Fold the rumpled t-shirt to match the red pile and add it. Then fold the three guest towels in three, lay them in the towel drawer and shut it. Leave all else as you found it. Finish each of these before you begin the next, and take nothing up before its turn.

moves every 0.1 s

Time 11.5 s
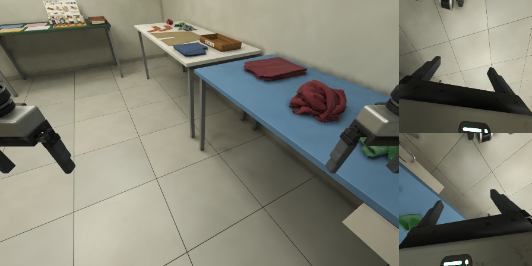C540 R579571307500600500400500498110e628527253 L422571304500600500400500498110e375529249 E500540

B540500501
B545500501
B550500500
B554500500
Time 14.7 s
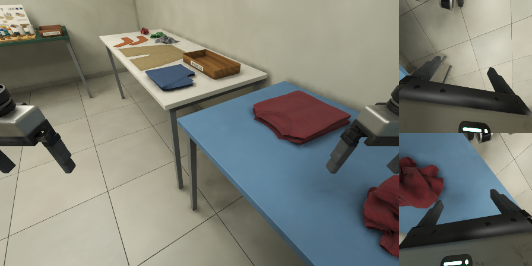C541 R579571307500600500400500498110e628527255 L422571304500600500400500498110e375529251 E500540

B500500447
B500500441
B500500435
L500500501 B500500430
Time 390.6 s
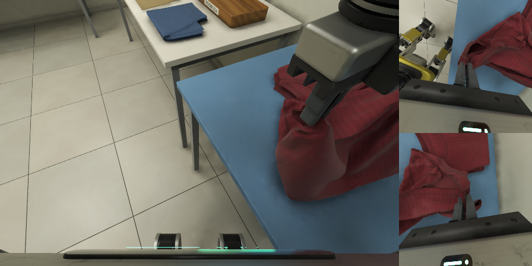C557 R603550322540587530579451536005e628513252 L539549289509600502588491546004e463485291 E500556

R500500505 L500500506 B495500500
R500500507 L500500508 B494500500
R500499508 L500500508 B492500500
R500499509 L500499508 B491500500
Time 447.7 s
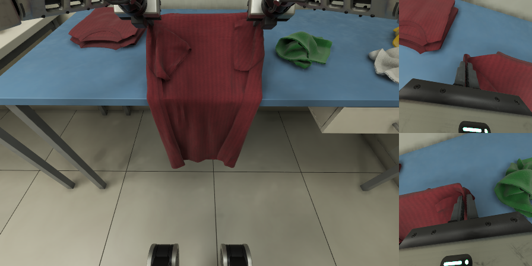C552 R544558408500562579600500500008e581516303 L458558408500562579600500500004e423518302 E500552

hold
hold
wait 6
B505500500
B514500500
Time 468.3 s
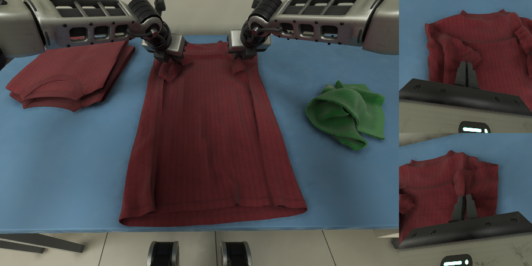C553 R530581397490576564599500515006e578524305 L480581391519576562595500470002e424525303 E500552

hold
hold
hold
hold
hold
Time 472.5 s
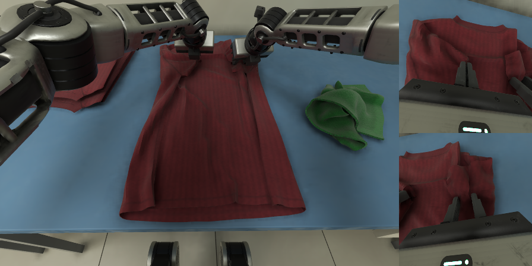C553 R533587397487576563598500520038e580527305 L495584400501576565600500498002e454530306 E500552

hold
R500498500
R502488498
R504478496
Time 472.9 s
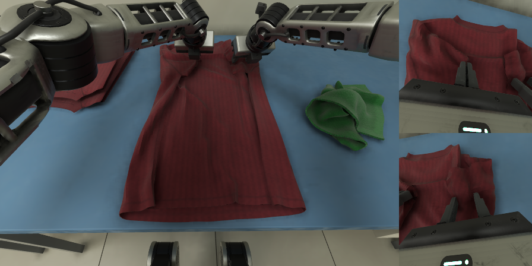C553 R534584397487576563598500520038e581526304 L495584400501576564600500498002e454530306 E500552

R504482497
hold
hold
hold
R513490495500498500500 L504497499
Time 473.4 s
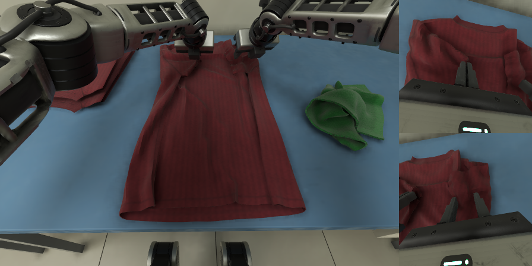C553 R535581396487577563598500520038e582524304 L495584400501576565600500498002e454530306 E500552

R526481491500496500500 L507494497501501500500
R531476490500495500500 L509492496503501500500
R529479491500495500500 L508494497503501500500
R525485493500496500500 L512497497502502500500
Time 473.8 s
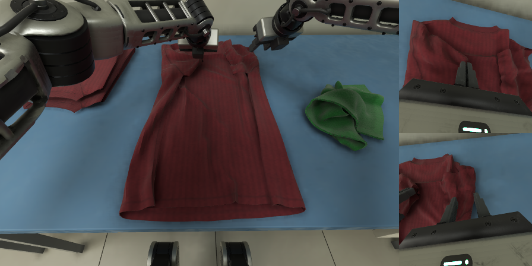C553 R547572392483576562596500527038e595520298 L499581398502574567600500497002e454528306 E500552

R522492494500497500500 L516499496502502500500
R520495494500497500500 L517500495502502500500
R518495495500497500500 L517500495502502500500
R511496497 L517502497502502500500
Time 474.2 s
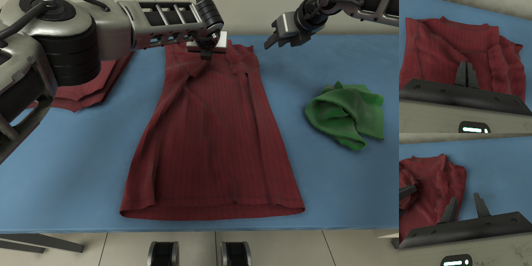C553 R556569390480576561595500532038e602520293 L506581397504572569600500493002e457528306 E500552

L517506498502502499500
L516507498503501499500
L515506498503501500500
L510504498
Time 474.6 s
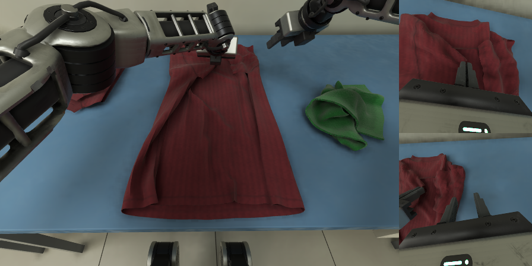C553 R557568390479576561595500532038e602520293 L513583396506570572600500491002e462531305 E500552

hold
hold
hold
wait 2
L499504501
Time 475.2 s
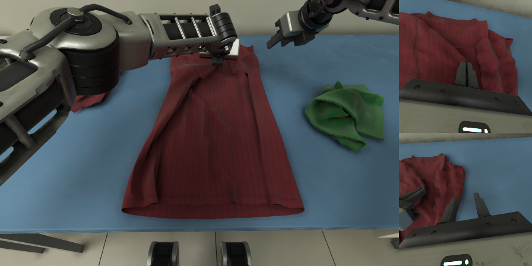C553 R557568390479576561595500532038e602520293 L514584396506569572600500491002e463531304 E500552

L498508502500500500508
hold
L500502501500500500510
L500501500
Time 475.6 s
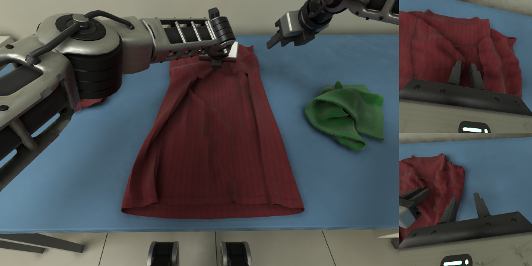C553 R557568390479576561595500532038e602520293 L514586396506569572600500491020e463533304 E500552

L500501500500500500510
hold
L500498499
L499488497499500500500
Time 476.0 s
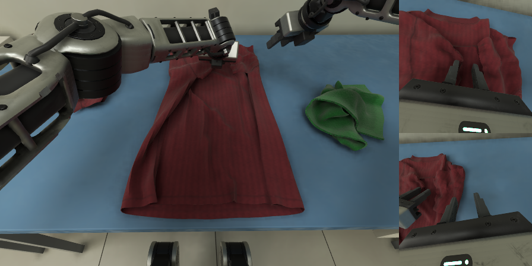C553 R557568390479576561595500532038e602520293 L514585396506570572600500491030e463532304 E500552

L495477495498500500500
L484476491498503500500e470473505
Re499497500 L472481488498507500503e453474505
L465483487498508500500
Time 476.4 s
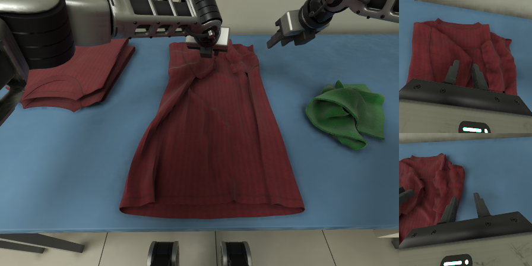C553 R557568390479576561595500532038e602519293 L505575391511571569599500485034e450522306 E500552

L465483486498508500504
L466483486498508501500
L466484487498508501500
L466484487498508500500
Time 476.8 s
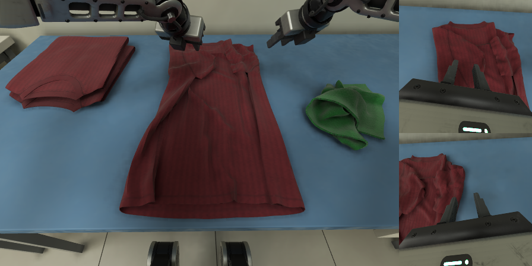C553 R557568390479576561595500532038e602519293 L490567385518573566596500473034e429515303 E500552

L468485488498508500500
L481490493
L494497498
hold
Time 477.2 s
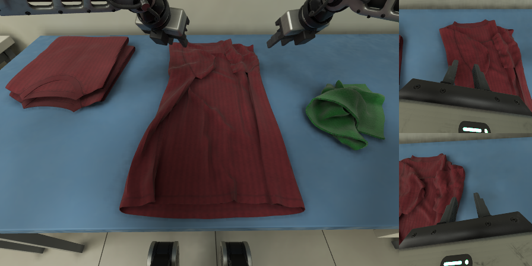C553 R557568390479576561595500532038e602519293 L483564382522574564595500467034e418513299 E500552

L499501500499500500500
hold
hold
R493502501500493500500 L493500499500499500500
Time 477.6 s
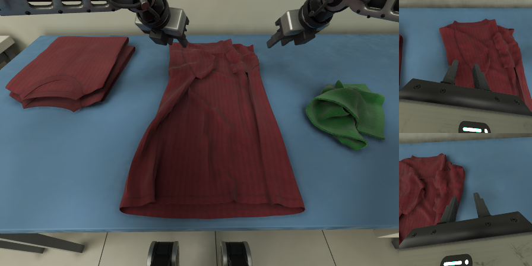C553 R557568390479576561594500533038e602519293 L483564382522574563595500467034e418513299 E500552

R486505501500487500497 L486499496
R484506501500486501500 L483499495500499500500
R484505501501486501500 L483499495500498500500
R485506501501485500500 L483499496e488495493
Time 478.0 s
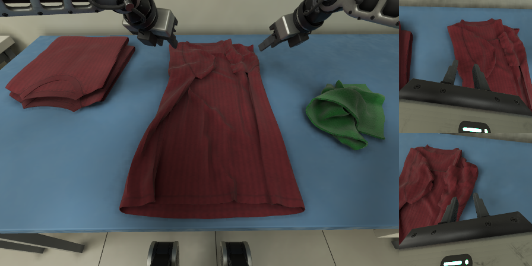C553 R549570390465576555585500553035e600523295 L475564380520574564595500470034e413513296 E500552

R484506501501485500500 L483499496500498500500
R484505501500486501500 L484499495
R485505501500486501500 L483500495500499501500
R484506500501485500500 L483500496500498501500
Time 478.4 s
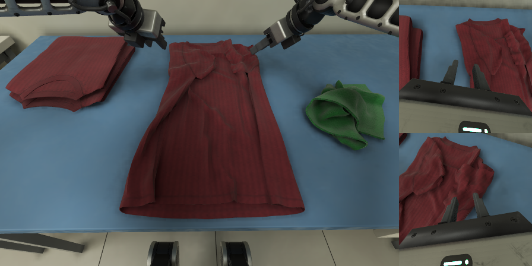C553 R543573390453575546570501571035e596528298 L468563378519574564596500472034e407512293 E500552

R484506500501485500497 L483499495500498500500
R485506500501486501500 L484499495
R485506500500486501500 L484499496500499500500
R485506501500486500500 L484499496500498500500
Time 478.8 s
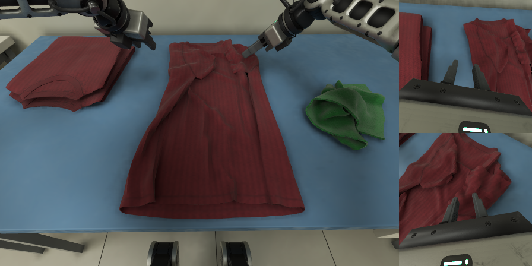C553 R537575390444575536555501583032e589532301 L461563376517574565597500474034e402512289 E500552

R486506501501487500500 L484500495500498500500
R489509501501492500500 L490500497
R492513502500497500500
R493515503
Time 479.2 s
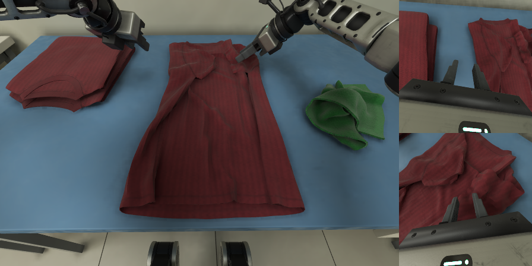C553 R531580391440574529544500590032e581535304 L457563374516574565597500475034e399512287 E500552

R494515503
R496511502
R499508500
R500508500
